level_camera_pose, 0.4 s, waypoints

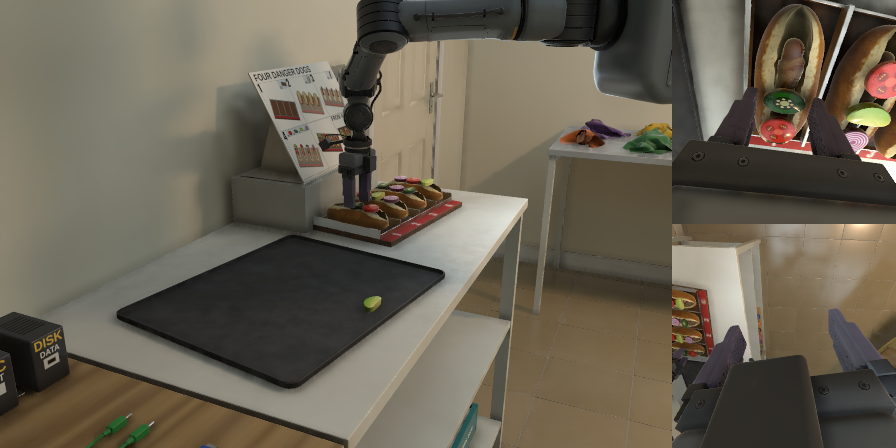R 719 6 1696, 0 100 0, 97 0 -24, 94. L 51 445 1512, 0 100 0, 58 0 81, 57. Base. Camera 529, 0 32 95, 100 0 0
R680501674500600500597500476094 L513611628500600500558500581057 B500500500

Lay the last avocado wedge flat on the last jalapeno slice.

L514607611500600500519500598063
